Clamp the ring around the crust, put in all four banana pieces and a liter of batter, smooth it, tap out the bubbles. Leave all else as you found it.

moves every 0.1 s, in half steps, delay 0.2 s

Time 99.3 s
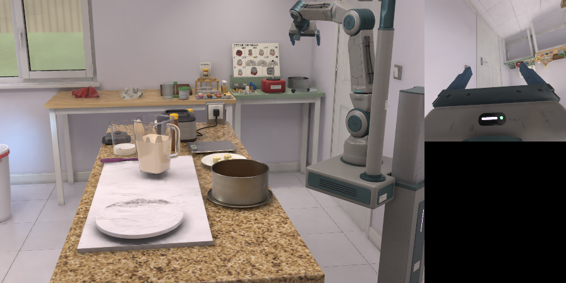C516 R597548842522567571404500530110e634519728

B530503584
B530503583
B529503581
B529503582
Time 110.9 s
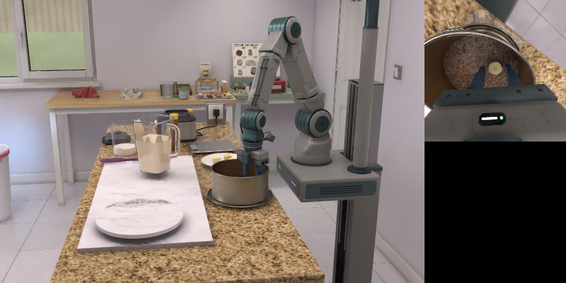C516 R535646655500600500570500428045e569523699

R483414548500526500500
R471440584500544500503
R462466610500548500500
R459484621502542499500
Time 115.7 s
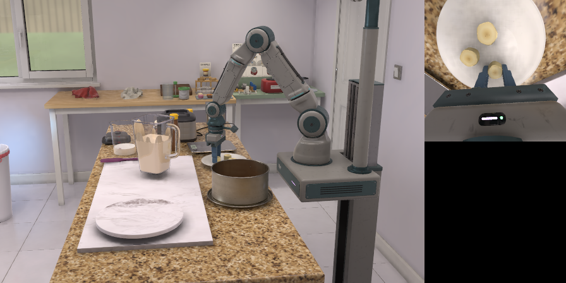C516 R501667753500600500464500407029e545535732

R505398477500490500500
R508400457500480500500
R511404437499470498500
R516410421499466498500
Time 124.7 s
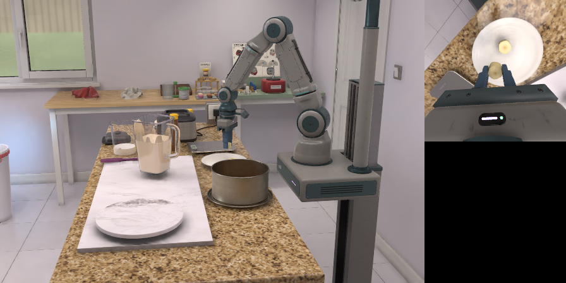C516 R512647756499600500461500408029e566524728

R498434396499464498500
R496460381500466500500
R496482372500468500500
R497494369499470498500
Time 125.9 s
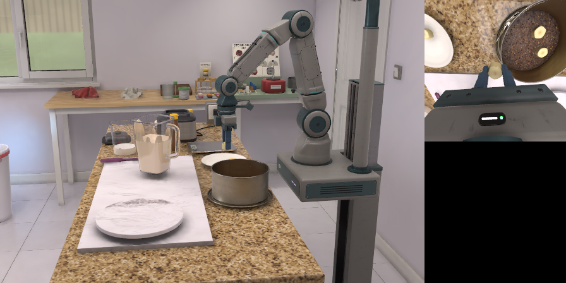C516 R512632678501600501530501405029e574521709

R497562420498464501500
R498584460498480501500
R499590487
R500584500
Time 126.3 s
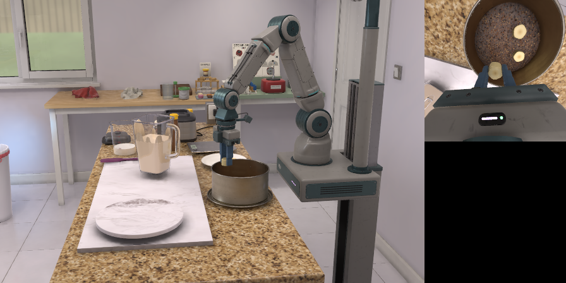C516 R511644659500600500554500416029e560526702

R501568502500500500500
R501550502
R501526502
hold
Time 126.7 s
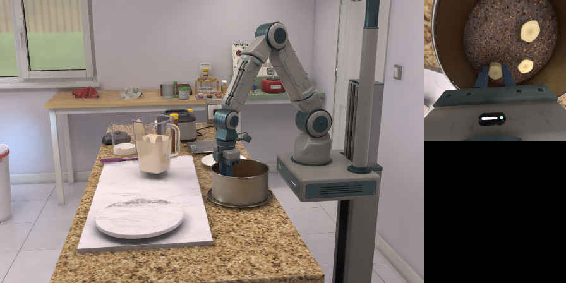C516 R511659659500600500555500416029e550532697

hold
hold
R498500501500500500516
hold
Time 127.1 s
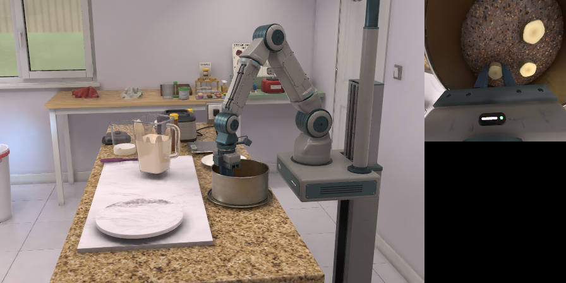C516 R511660659500600500555500416029e550532697

hold
hold
R500490500
R500448500
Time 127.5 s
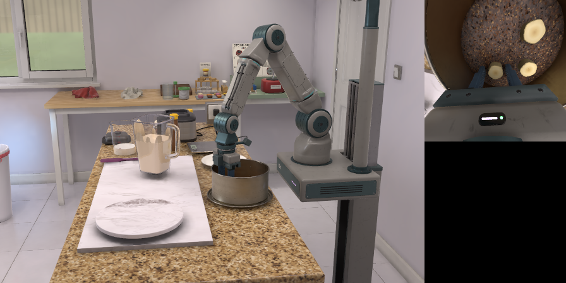C516 R511660659500600500555500416045e550532697

R500404500
R502384508500502500500
R504392523500508500500
R504436566500520500500
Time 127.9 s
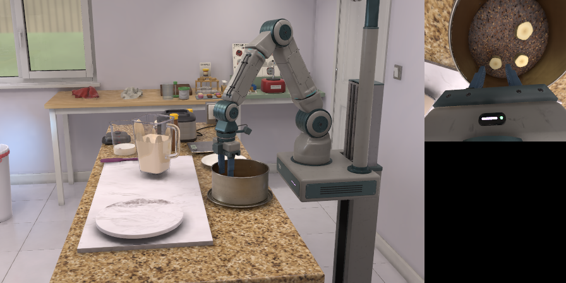C516 R511643660500600500554500416045e561526702

R509484609499534498503
R510514631499542498500
R511522633502542499500
R512522630502540499500
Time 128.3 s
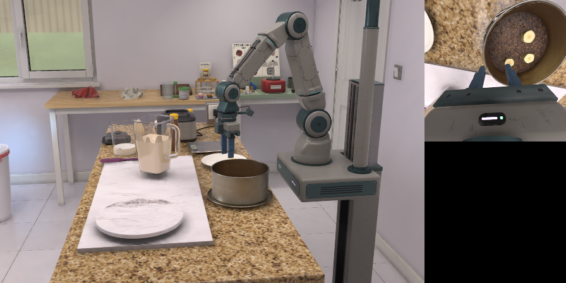C516 R513636680500600499534499406045e573521710

R510522631500540500500
R511524633500542500500
R510524631502542499500
R510522631502542499500
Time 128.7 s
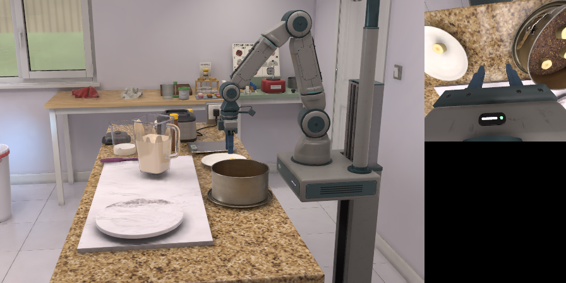C516 R515641708500600499504499400048e576520715

R511524633502542499500
R510526631503540501500
R510528622503538501500
R507544583500526500500
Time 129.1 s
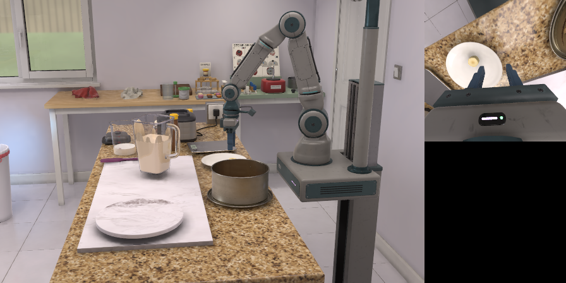C516 R517646737500600500474500404048e572521722

R503556539500512500500e451520536
R500540512
hold
hold
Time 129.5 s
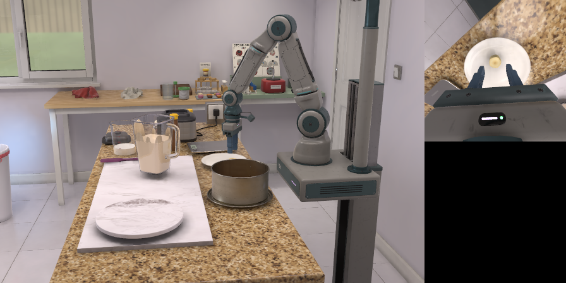C516 R518656748500600499462499408048e564525729

hold
hold
hold
hold
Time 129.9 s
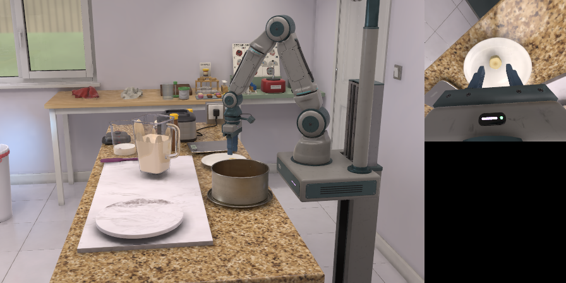C516 R518656748500600500462500408048e564525729

R500524500
R498548501
R498554501
R500544500
R502526499
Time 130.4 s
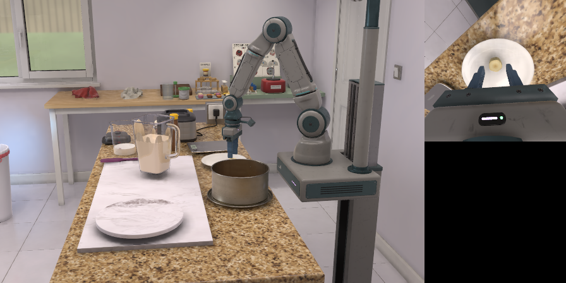C516 R518662748500600500462500408048e557528732

hold
hold
R500500500500500500496
hold
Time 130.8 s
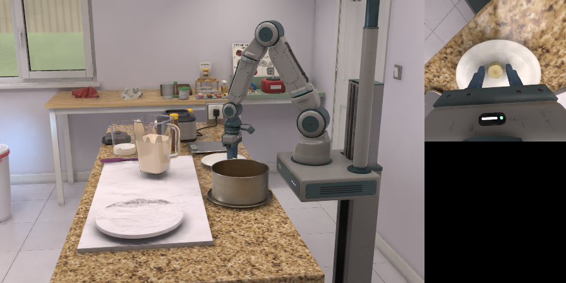C516 R518667748500600500462500408048e554530733

hold
R500498500500500500496
hold
R500500500500500500496
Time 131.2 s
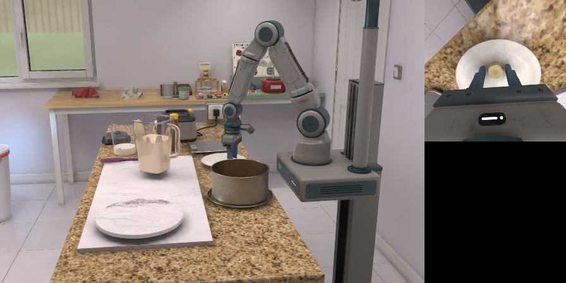C516 R518667748500600500462500408040e554530733

hold
R500500500500500500496
hold
R500500500500500500496
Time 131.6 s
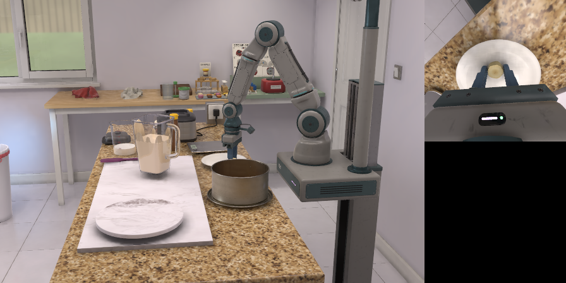C516 R518667748500600500462500408032e554530733

hold
R500500500500500500496
R500500500500500500505
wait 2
R500460500500500500505
R498420496500498500500
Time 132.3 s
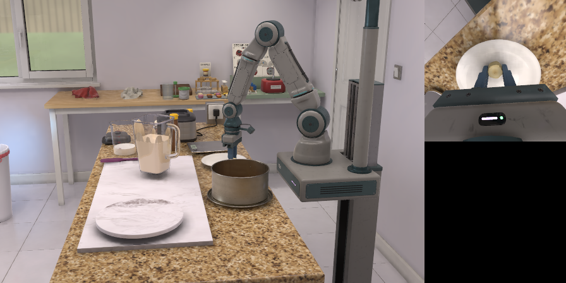C516 R518667748500600500462500408029e554530733

R502396483500490500500
R502396467500482500500
R501398447500474500500
R504406427499466498500
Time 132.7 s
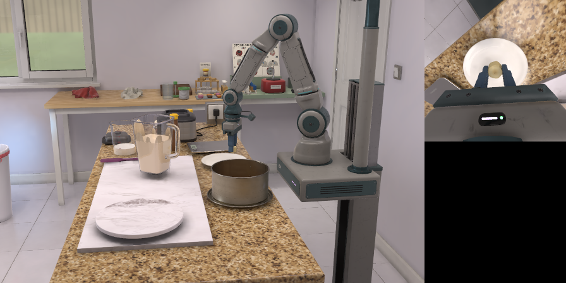C516 R518647745499600500468500405029e571521725

R504430404499464498500
R502460387500466500500
R502484378500466500500
R504496375499468498500
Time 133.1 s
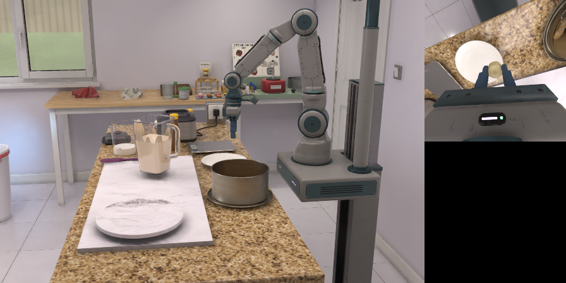C516 R519631722499600501496501400029e587518717

R506500374499470498500
R504502375497468499500
R504504375498466501500
R504508375498466501500
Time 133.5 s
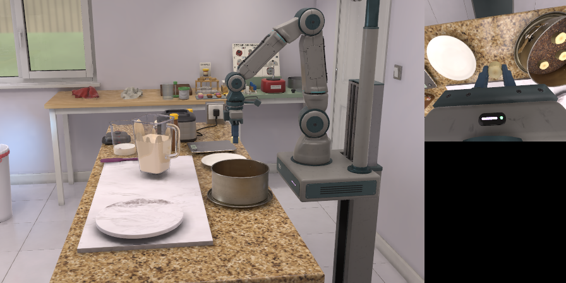C516 R520631699500600501516501401029e587518713

R504524382499458498500
R503542398499454498500
R501568436498466501500
R501584472498484501500
